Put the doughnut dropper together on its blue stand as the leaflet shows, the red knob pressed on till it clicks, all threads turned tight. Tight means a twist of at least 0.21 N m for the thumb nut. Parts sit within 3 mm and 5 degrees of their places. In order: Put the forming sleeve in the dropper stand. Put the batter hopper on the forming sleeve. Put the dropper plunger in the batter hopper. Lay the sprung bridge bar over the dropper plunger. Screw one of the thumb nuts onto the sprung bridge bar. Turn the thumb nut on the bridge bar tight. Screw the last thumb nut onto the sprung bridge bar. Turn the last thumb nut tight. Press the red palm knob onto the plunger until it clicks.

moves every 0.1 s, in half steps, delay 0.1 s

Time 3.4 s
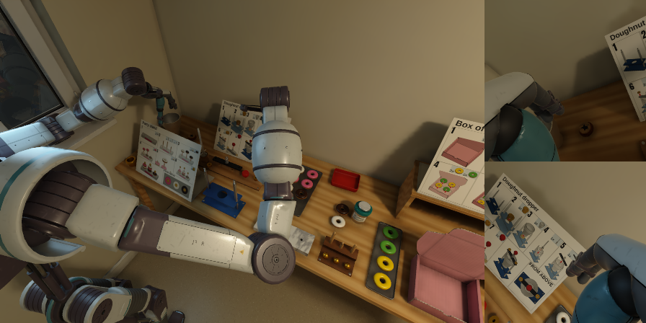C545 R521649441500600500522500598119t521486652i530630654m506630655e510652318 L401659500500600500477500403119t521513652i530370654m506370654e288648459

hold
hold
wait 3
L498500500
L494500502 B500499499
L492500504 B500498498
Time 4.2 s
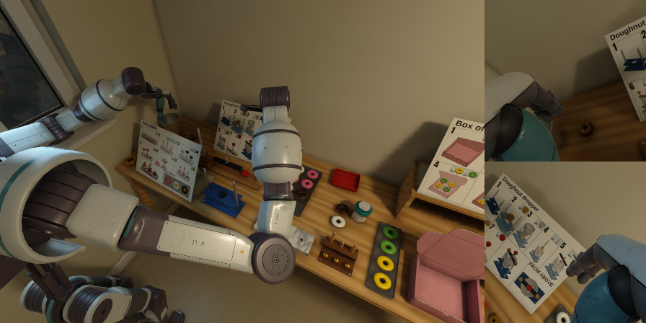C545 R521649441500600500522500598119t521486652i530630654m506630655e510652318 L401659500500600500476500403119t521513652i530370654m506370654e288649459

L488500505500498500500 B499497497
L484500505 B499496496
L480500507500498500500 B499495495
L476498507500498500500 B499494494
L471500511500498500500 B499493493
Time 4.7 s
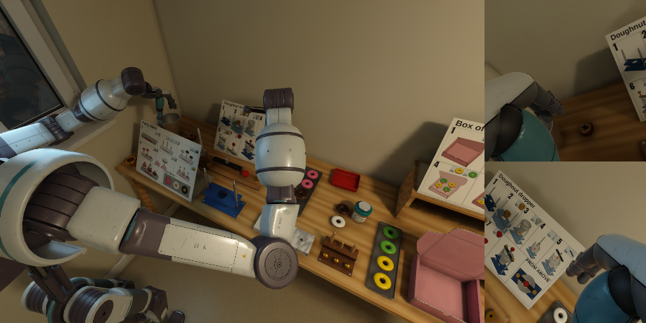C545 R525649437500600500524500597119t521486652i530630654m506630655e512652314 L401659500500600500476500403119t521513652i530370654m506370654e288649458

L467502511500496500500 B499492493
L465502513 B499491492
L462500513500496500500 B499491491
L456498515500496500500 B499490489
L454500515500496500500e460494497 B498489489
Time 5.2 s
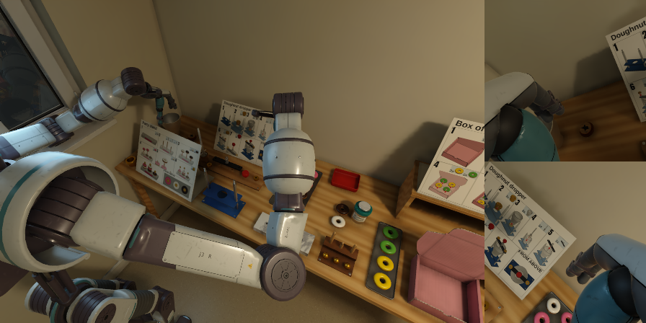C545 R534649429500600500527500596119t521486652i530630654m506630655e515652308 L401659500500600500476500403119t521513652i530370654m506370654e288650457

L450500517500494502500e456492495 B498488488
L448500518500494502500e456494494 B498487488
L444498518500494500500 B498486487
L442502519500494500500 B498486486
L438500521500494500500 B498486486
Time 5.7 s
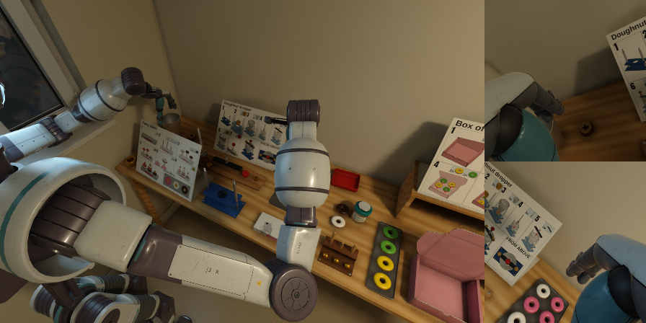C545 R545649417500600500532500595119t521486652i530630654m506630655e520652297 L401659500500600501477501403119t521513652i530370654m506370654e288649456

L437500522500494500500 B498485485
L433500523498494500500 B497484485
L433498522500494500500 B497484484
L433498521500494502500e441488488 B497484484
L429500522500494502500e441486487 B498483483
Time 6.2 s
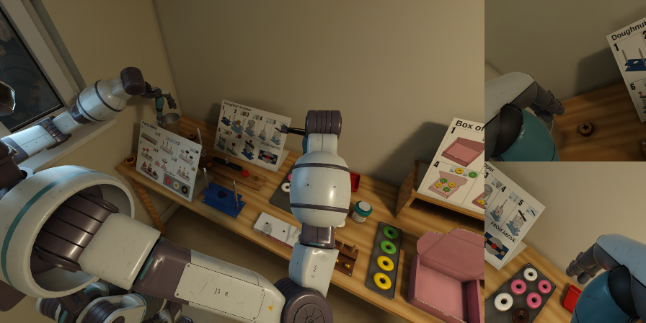C545 R556649404500600500537500593119t521486652i530630654m506630655e526652284 L401659500500600500477500403119t521513652i530370654m506370654e288648453

L428500525500492500500e440488483 B498483483
L428502526500492500500e440492482 B497483483
L429500526500494500500e439490481 B497482483
L426500524500494500500e439488480 B497482483
L426498523500492500500 B497482483
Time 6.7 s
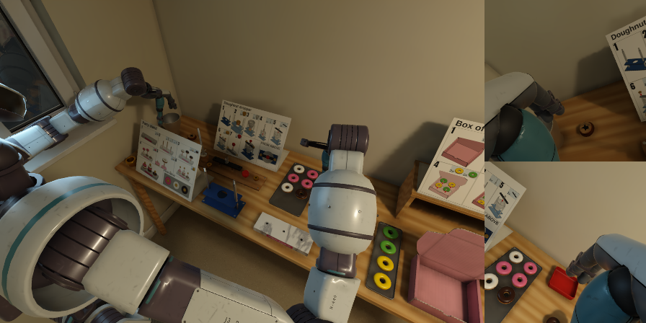C545 R570649386500600500543500590119t521486652i530630654m506630655e531652270 L401659500500600500477501403119t521513652i530370654m506370654e288645448

L427500523500492500500 B497483483
L425502525500494500500 B498483483
L425500526500494500500 B498483483
L428500526498492500500 B497482483
L429500523498492502500 B497483483
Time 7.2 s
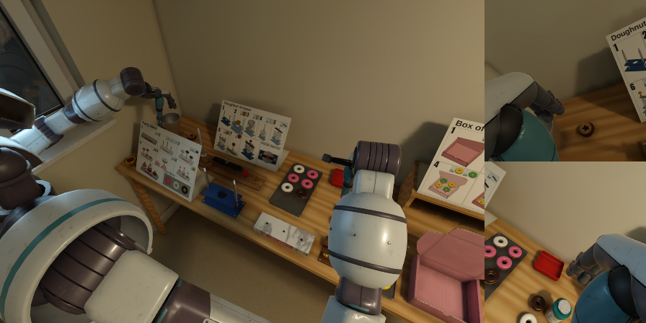C545 R580649370500600500548500588119t521486652i530630654m506630655e535652255 L401660500500600500477500403119t521513652i530370654m506370654e288641443

L431498521500494502500 B497483483
L431500522500494500500e441474477 B498484484
L432500523500492500500 B498484485
L434500523500494500500 B498484485
L438502523500494500500 B497485485
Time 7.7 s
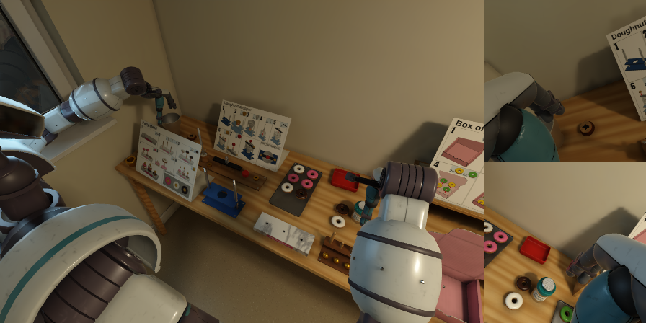C545 R591649352500600500553500585119t521486652i530630654m506630655e538652240 L401660500500600500477500403119t521513652i530370654m506370654e288635437

L439498521500494500500 B497486486
L442496517500494500500 B498486486
L443500518500494500500 B498486487
L447502519 B498487487
L451502518500496500500 B498488489
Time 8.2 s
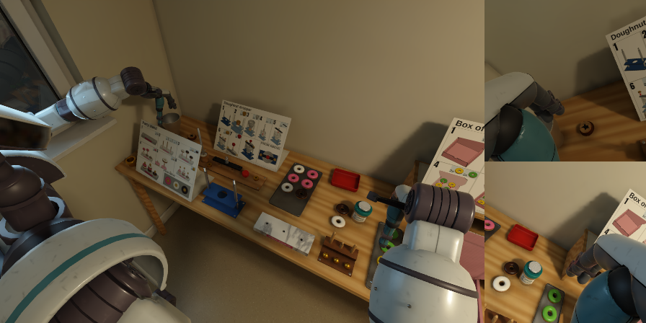C545 R597649338500600500557500582119t521486652i530630654m506630655e540652228 L401660500500600500477500403119t521513652i530370654m506370654e289629432

L455500515500496500500 B499489489
L457498515500496500500 B499490490
L460500514500496500500 B498491491
L466500512500496500500 B498492492
L467500510 B499492492
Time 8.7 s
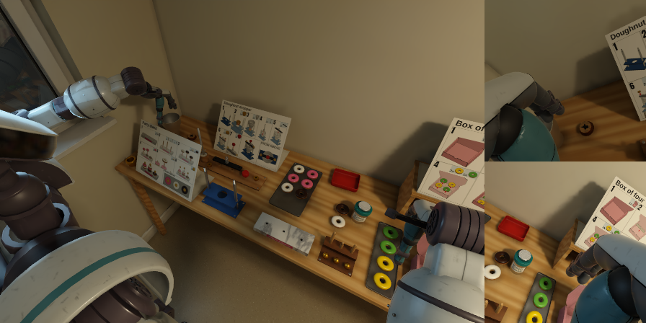C545 R602649327500600500560500580119t521486652i530630654m506630655e541652219 L401659500500600500477500403119t521513652i530370654m506370654e289624428

L471500509500498500500 B499493493
L476500509500496500500 B499494494
L481500507 B499495495
L483500507 B500496496
L487500505
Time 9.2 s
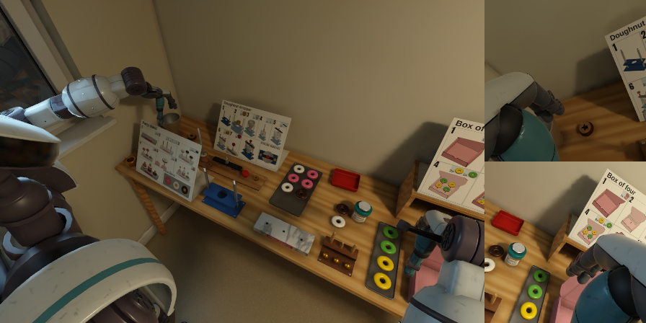C545 R605649321500600500562500579119t521486652i530630654m506630655e542652214 L401659499500600500477500403119t521513652i530370654m506370654e290620425

L493500503 B500498499
hold
hold
hold
hold
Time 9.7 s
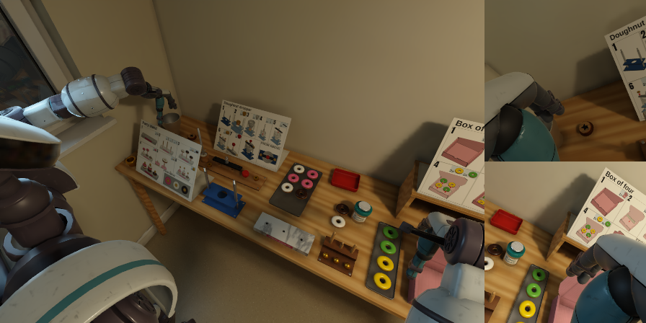C545 R605649320500600500562500579119t521486652i530630654m506630655e542652214 L401659499500600500477500403119t521513652i530370654m506370654e290619425

hold
L477500492500498500500t500498501i500502501m500503500
L451500481500496500500t500494501i500506501m500506500
L425502470500492500500t500491501i500509501m500509500
L409508461500490500500t500490501i500510500m500510500
L404516459500490500500t500490500i500510500m500511500
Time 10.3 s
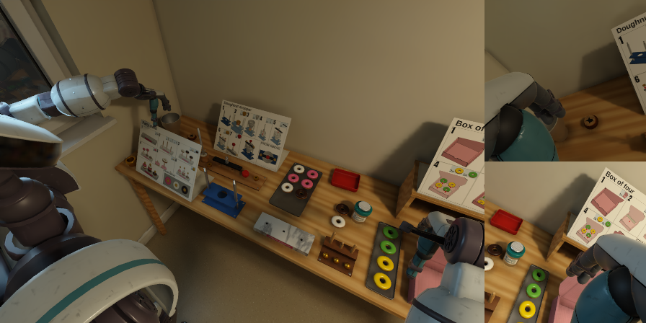C545 R605649320500600500562500579119t521486652i530630654m506630655e542652214 L390660495500600500481500402107t522506653i530379655m506378654e278603416

L404522461499490498500t500490500i500510500m500511500
L405534463497490499500t500489500i500510500m500511500
L407540467497490499500i500505500m500503500
L410550470500490500500t499500500i500499500m500501500
L413558472500490500500t499500500i500501500m500502500e485448457
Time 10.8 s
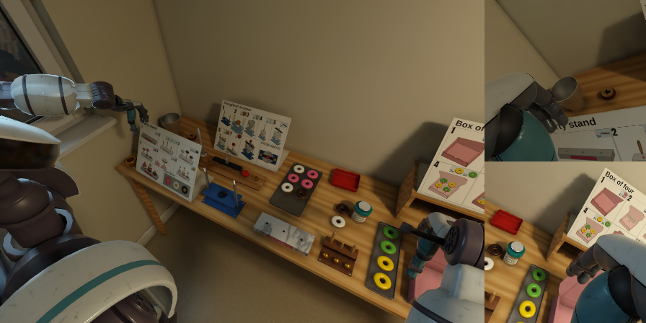C545 R605649320500600500562500579119t521486652i530630654m506630655e542652214 L365668485500600500490500401079t522491654i530392655m506391654e268573399

L418566479500490500500t500492500i500506500m500504500
L426574487500490500500t501479499i500515500m500507500
L432582497498488501500t501500500i500500499m500501500
L438586506498490501500t500507500i500496500
L445590518500492500500i500493500
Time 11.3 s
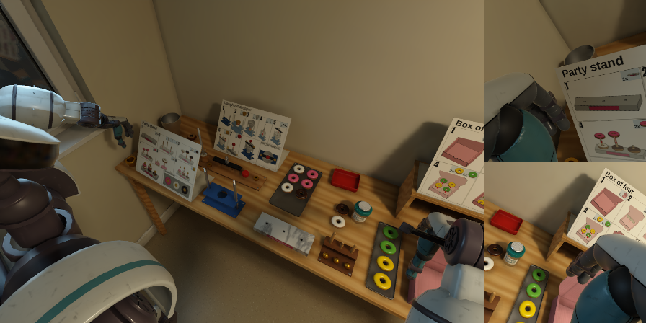C545 R605649320500600500562500579119t521486652i530630654m506630655e542652214 L345687481500600500499500400066t522483654i530399654m506396654e267571395

L450592525500494500500
L458592534i500499500
L463590543
L471588551
L474580554
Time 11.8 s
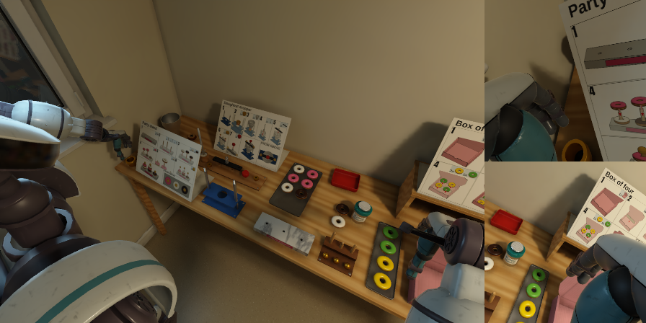C545 R605649320500600500562500579119t521486652i530630654m506630655e542652214 L332714491500600499502499400076t521490653i530394655m506394654e269584403

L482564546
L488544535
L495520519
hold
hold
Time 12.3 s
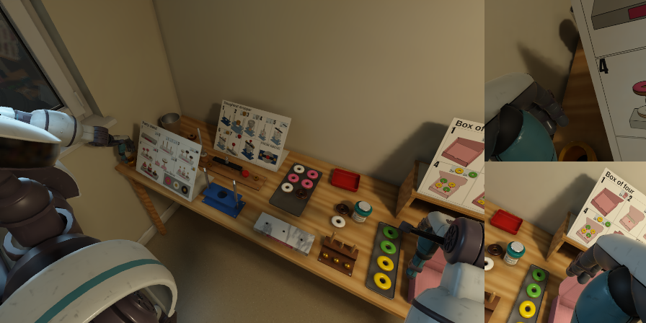C545 R605649320500600500562500579119t521486652i530630654m506630655e542652214 L329724498500600499502499400076t521490653i530394655m506394654e271593407

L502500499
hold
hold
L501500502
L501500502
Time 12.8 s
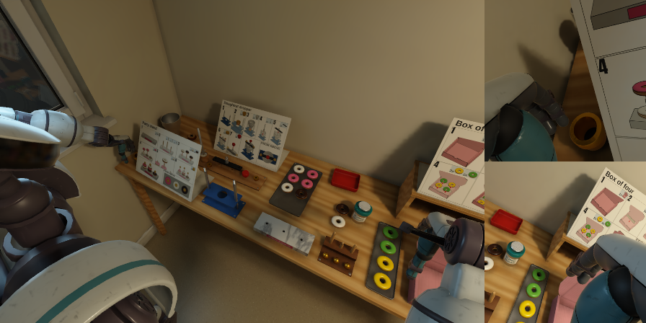C545 R605649320500600500562500579119t521486652i530630654m506630655e542652214 L329724498500600500502500400076t521490653i530394655m506394654e271593407

hold
hold
L507502508500508500500
L512504514500516500500
L516504519500520500500
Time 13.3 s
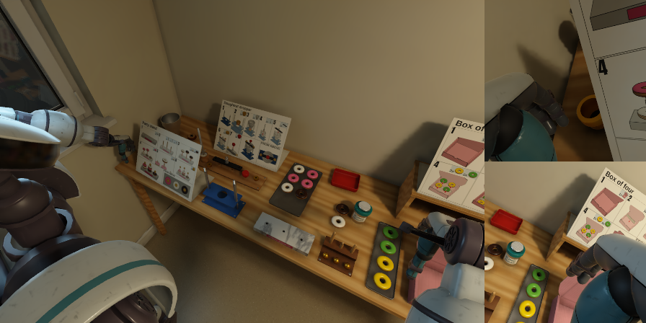C545 R605649320500600500562500579119t521486652i530630654m506630655e542652214 L330724499500600500499500400076t521490653i530394655m506394654e271595408

L518502519500520500500
L518502519500520500500
L518502519502520499500
L518502519502520499500
L519502520500520500500
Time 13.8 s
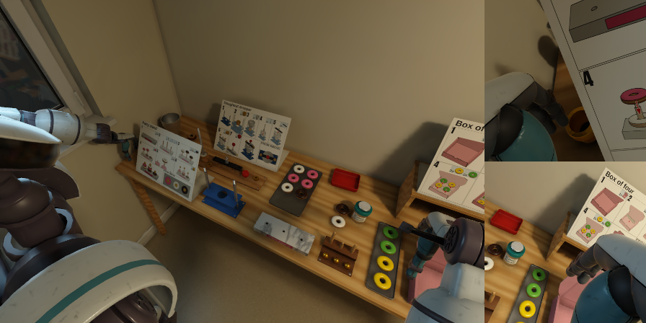C545 R605649320500600500562500579119t521486652i530630654m506630655e542652214 L335725505500600500478500402076t521490653i530394655m506394654e273598410

L525502531500516500500
L534506540500512500500
L534514540499510498500
L525522531500508500500
L514530518502504499500
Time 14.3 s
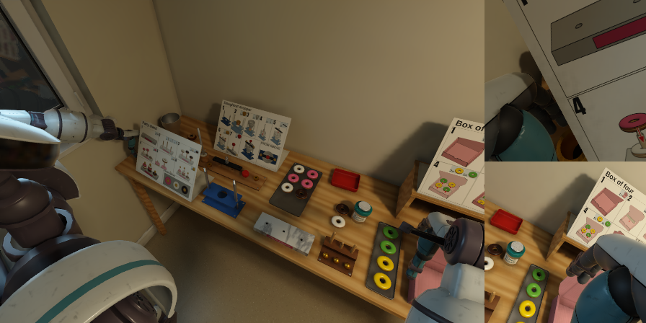C545 R605649320500600500562500579119t521486652i530630654m506630655e542652214 L343728514500600499467499406076t521490653i530394655m506394654e277608414

L504534505
L500524500
hold
hold
hold
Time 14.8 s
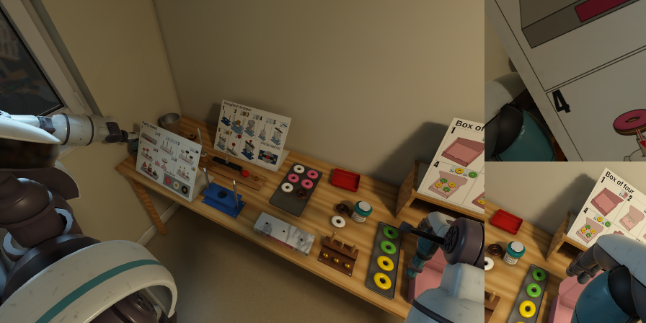C545 R605649320500600500562500579119t521486652i530630654m506630655e542652214 L343733514500600500467500406076t521490653i530394655m506394654e278612415

hold
hold
L497500499
L497498499
hold
hold
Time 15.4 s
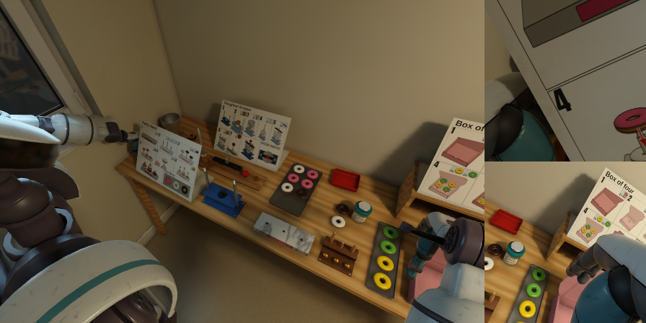C545 R605649320500600500562500579119t521486652i530630654m506630655e542652214 L343733514500600500467500406076t521490653i530394655m506394654e278611415

hold
Lt500499500i500501500m500502500
Lt500496500i500504500m500505500
hold
Lt500496500i500505500m500505500
Lt500496500i500505500m500505500
Lt500496500i500505500m500505500
Lt500496500i500505500m500505500
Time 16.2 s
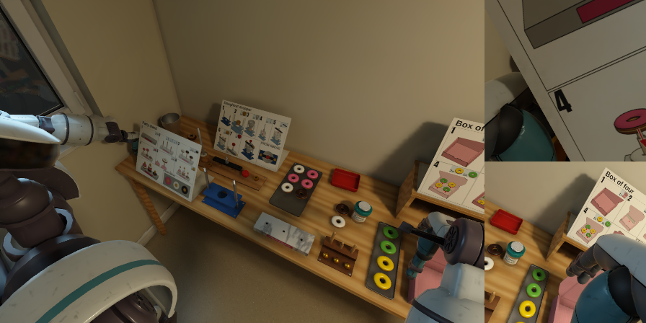C545 R605649320500600500562500579119t521486652i530630654m506630655e542652214 L343732514500600500467500406063t522485653i530401655m506402655e278611415

Lt500496500i500505500m500505500
Lt500496500i500505500m500505500
Lt500496500i500501500m500505500
Lt499500500i500499500m500501500
Lt500493499i500505499m500502499
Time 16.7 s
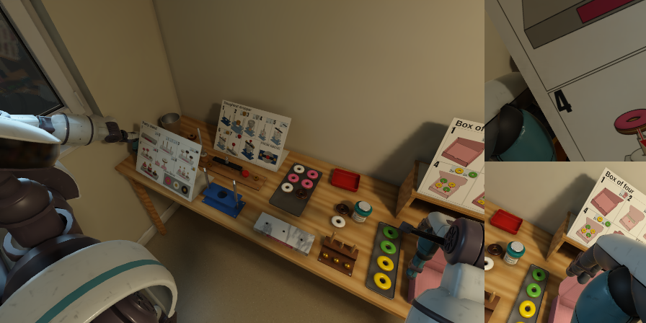C545 R605649320500600500562500579119t521486652i530630654m506630655e542652214 L343733514500600500467500406052t522480653i530407654m506408654e278611415

Lt501484497i500511498m500504498
Lt502478496i500515497m500507498
hold
Lt501479496i499515497m500509498
L500496500
L497480497
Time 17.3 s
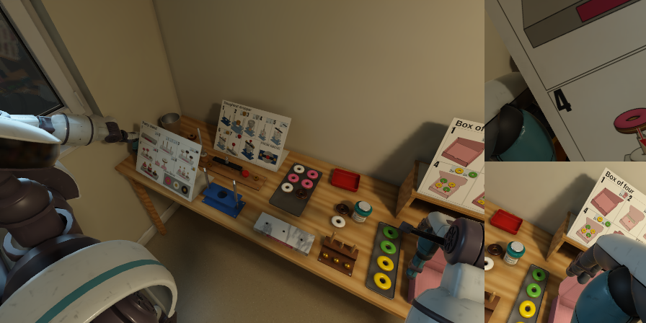C545 R605649320500600500562500579119t521486652i530630654m506630655e542652214 L343732514500600500467500406050t522478653i530408654m505409654e278611415

L493462494500498500500
L482454481500492500500
L471458464500484500500
L461458451500478500500
L459456446500476500500
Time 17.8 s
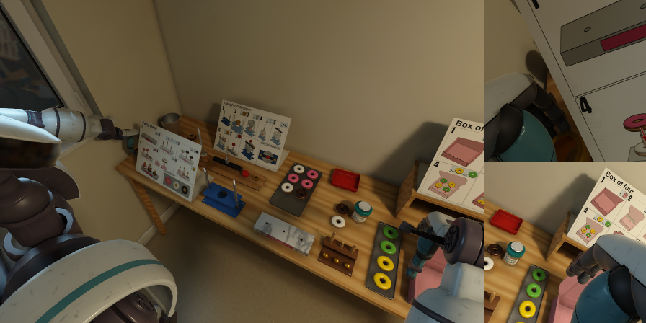C545 R605649320500600500562500579119t521486652i530630654m506630655e542652214 L336721506500600501479501402050t522478653i529408654m505409654e273598410

L464446439498478501500
L478436435498482501500e477426460
L501422437498490501500e478428455
L524414441
L543410446
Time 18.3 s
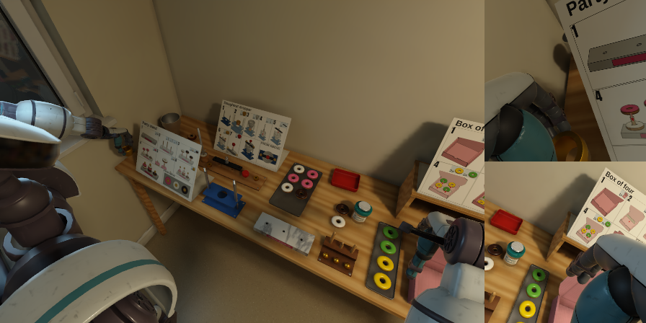C545 R605649320500600500562500579119t521486652i530630654m506630655e542652214 L334704492500600501490501401049t522478653i529408654m505409654e268579400

L559414453
L572422460497504499500
L582428467497506499500
L589434470498508501500
L595438473498508501500
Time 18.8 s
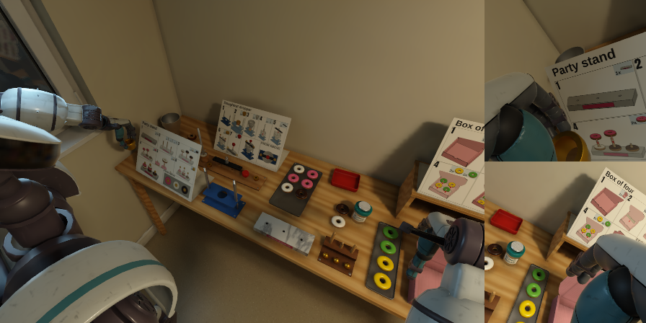C545 R605649320500600500562500579119t521486652i530630654m506630655e542652214 L353684482500600501487501401049t522478653i529408654m505409654e267572396

L597442474498506501500
L599446473499506498500t500479496i500514498
L598452471499508498500
L600456470500508500500
L602460470500506500500
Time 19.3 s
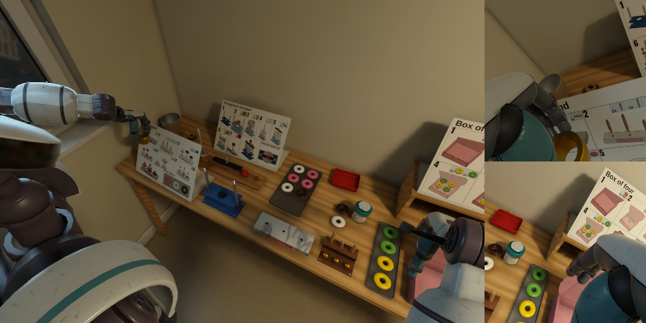C545 R605649320500600500562500579119t521486652i530630654m506630655e542652214 L379670474500600500481500402049t521478653i530408655m505409654e270584405

L605464471500506500500
L604468469498508501500
L606472468498508501500
L606476468500506500500e581624567
L606480464500506500500
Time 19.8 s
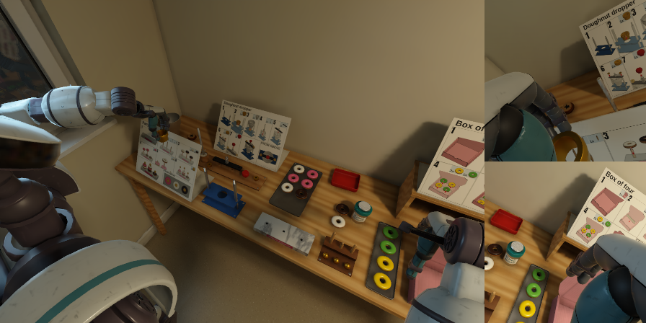C545 R605649320500600500562500579119t521486652i530630654m506630655e542652214 L409662465500600500475500403049t521478653i530408655m505409654e285614421

L606482459500508500500
L605492455500508500500
L603496452501508502500
L602502448501508502500e617566543
L600508442500508500500
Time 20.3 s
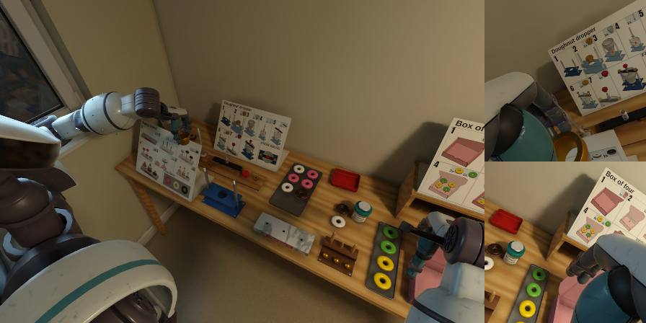C545 R605649320500600500562500579119t521486652i530630654m506630655e542652214 L434660455500600500468500405049t521478653i530408655m505409654e314637435

L594514440500506500500
L590524435500508500500
L585532433500508500500
L577546434500508500500e582546501
L567560436500508500500e567544495
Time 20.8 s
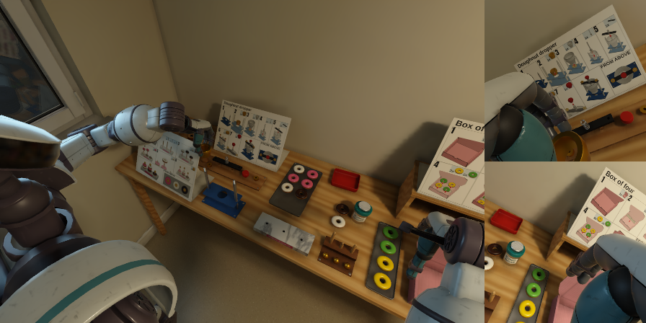C545 R605649320500600500562500579119t521486652i530630654m506630655e542652214 L457667438500600500462500407049t521478653i530408655m505409654e341651439

L552578442499508498500e543546485
L536590451499506498500e523550478
L519600462499504498500e500546474
L508606471500504500500e484544472
L500610483e475540471
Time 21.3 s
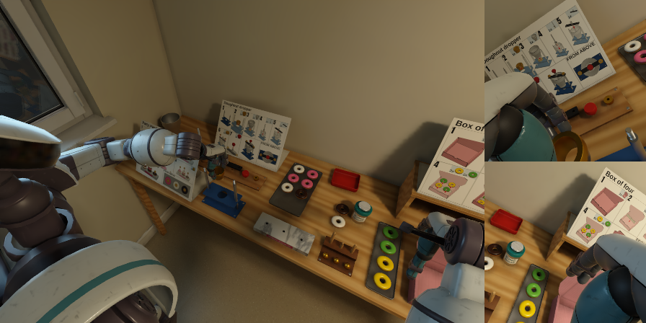C545 R605649320500600500562500579119t521486652i530630654m506630655e542652214 L466692426500600500457500410049t521478653i530408655m505409654e346663434

L498606490e474534472
L499588496e478526477
L500560500e483518485
L498534501
hold
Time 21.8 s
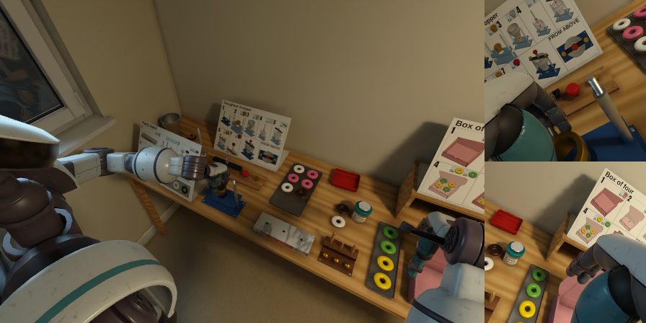C545 R605649320500600500562500579119t521486652i530630654m506630655e542652214 L466712425500600500457500410049t521478653i530408655m505409654e342670428

hold
hold
hold
L503502501
L507504501
L507506501
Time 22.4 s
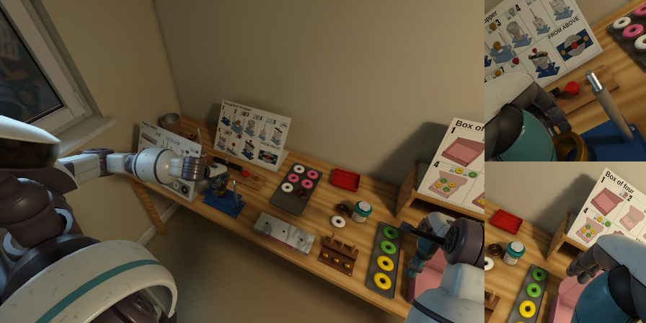C545 R605649320500600500562500579119t521486652i530630654m506630655e542652214 L467712425500600500457500410049t521478653i530408655m505409654e343670428

L507506501
L504508500
L502508499
L500510500
L498510501
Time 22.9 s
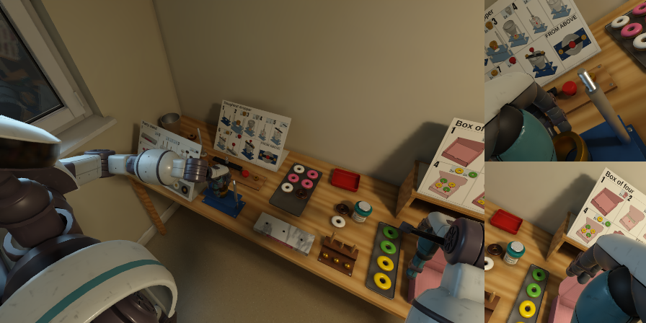C545 R605649320500600500562500579119t521486652i530630654m506630655e542652214 L468714425500600500457500410049t521478653i530408655m505409654e343671428

L498510501
L500508500
L502508499
L500508500
L500510500
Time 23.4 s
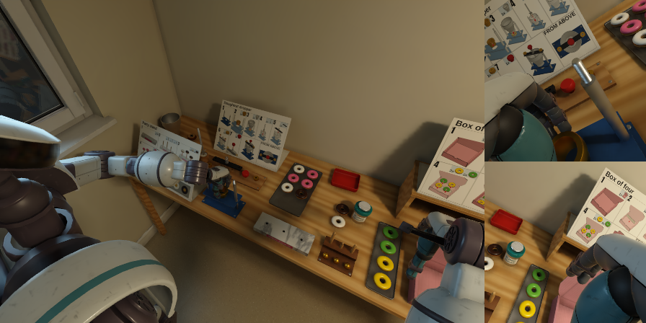C545 R605649320500600500562500579119t521486652i530630654m506630655e542652214 L468717425500600500457500410049t521478653i530408655m505409654e343672427

L500510500
L500510500
L500510500
L500510500
L500508500
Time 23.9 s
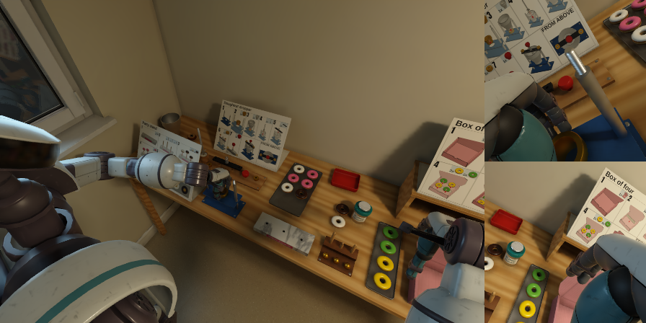C545 R605649320500600500562500579119t521486652i530630654m506630655e542652214 L468720425500600500457500410049t521478653i530408655m505409654e342673426

L500504500
hold
L500502500
hold
Lt501484498i499511498m501506499
Lt500495500i500504500m500502500
